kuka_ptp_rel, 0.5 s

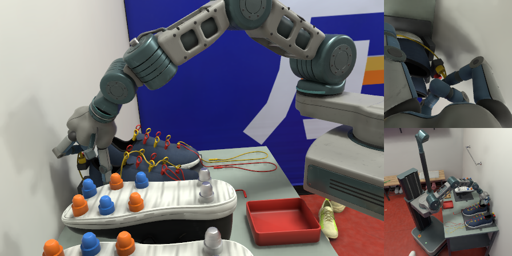R joints 1 -74 53 72 36 20 34, 578 501 142, 65 25 -72, 70 16 69, 84, tips 0 -127 135, 6 0 127, 0 -24 98, -7 0 127. Torso joints 573. Base. Camera -122 708 433, 72 -60 -34, -66 -75 -7

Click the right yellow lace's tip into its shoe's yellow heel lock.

PTP_REL {A1 0.03, A2 -0.42, A3 -2.55, A4 0.60, A5 0.71, A6 1.62, A7 -1.02}
GRIP(83.7)
